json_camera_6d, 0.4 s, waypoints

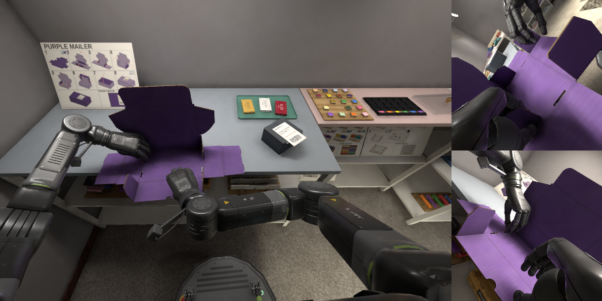R -162 123 566, -25 31 92, -47 -87 16, 30, tips 15 24 124, 21 70 126, 4 69 125, -12 70 122, -27 72 109. L -329 24 677, 19 41 89, -98 2 20, 0, tips 19 -46 122, 23 -58 126, 3 -54 126, -12 -52 121, -27 -51 109. Base. Head -5 47. Camera 1341, 1 -63 -77
{"right": {"position": [-0.162, 0.123, 0.566], "rotation": [-0.849, 0.386, -0.360, -0.465, -0.870, 0.164], "gripper": 0.030, "thumb": [0.015, 0.024, 0.124], "index": [0.021, 0.070, 0.126], "middle": [0.004, 0.069, 0.125], "ring": [-0.012, 0.070, 0.122], "little": [-0.027, 0.072, 0.109]}, "left": {"position": [-0.329, 0.024, 0.677], "rotation": [-0.065, 0.911, -0.408, -0.980, 0.018, 0.196], "gripper": 0.000, "thumb": [0.019, -0.046, 0.122], "index": [0.023, -0.058, 0.126], "middle": [0.003, -0.054, 0.126], "ring": [-0.012, -0.052, 0.121], "little": [-0.027, -0.051, 0.109]}, "base": [0.000, 0.000, 0.000], "head": [-0.082, 0.813]}

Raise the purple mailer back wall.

{"right": {"position": [-0.163, 0.168, 0.577], "rotation": [-0.928, 0.202, -0.312, -0.206, -0.978, -0.018], "gripper": 0.029, "thumb": [0.015, 0.023, 0.124], "index": [0.021, 0.069, 0.126], "middle": [0.004, 0.069, 0.125], "ring": [-0.012, 0.069, 0.122], "little": [-0.027, 0.072, 0.109]}, "left": {"position": [-0.332, 0.037, 0.687], "rotation": [-0.067, 0.901, -0.428, -0.982, 0.016, 0.186], "gripper": 0.001, "thumb": [0.018, -0.065, 0.113], "index": [0.020, -0.041, 0.119], "middle": [0.004, -0.046, 0.122], "ring": [-0.012, -0.051, 0.121], "little": [-0.027, -0.049, 0.108]}, "base": [0.000, 0.000, 0.000], "head": [-0.082, 0.813]}
